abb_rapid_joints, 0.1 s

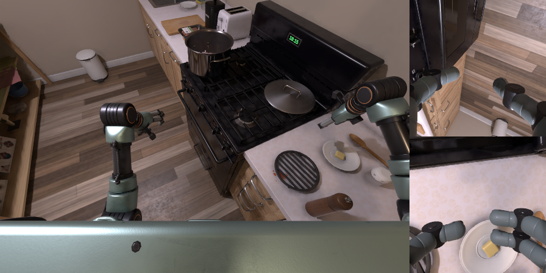R joints 13 53 102 42 -96 76, 513 -511 1050, 28 -19 -94, 31 -91 27, 24, tips 0 -21 130, 12 20 130, -12 20 131. L joints 8 0 121 5 -100 -50, 524 221 1020, 49 -7 -87, -52 78 -36, 51, tips 0 26 145, 12 -28 146, -12 -57 147. Torso joints 811. Base. Head 0 57. Camera 123 -1 1559, 54 0 -84, 0 -100 0
T_ROB_R: MoveAbsJ [13.4,53.0,101.7,42.3,-95.6,76.3], vmax, fine, tool0;
T_ROB_R: g_MoveTo 23.7;
T_ROB_R: Set_thumb [0.0,-20.9,129.6];
T_ROB_R: Set_index [11.5,19.6,130.3];
T_ROB_R: Set_middle [-11.5,20.1,130.7];
T_ROB_L: MoveAbsJ [8.0,0.4,121.5,4.7,-99.9,-50.4], vmax, fine, tool0;
T_ROB_L: g_MoveTo 51.4;
T_ROB_L: Set_thumb [0.0,25.8,145.4];
T_ROB_L: Set_index [11.5,-28.2,146.2];
T_ROB_L: Set_middle [-11.5,-57.2,146.7];
Set_torso [810.6];
Set_base [0.0,0.0,0.0];
Set_head [0.0,57.2];

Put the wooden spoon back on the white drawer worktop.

Stop;
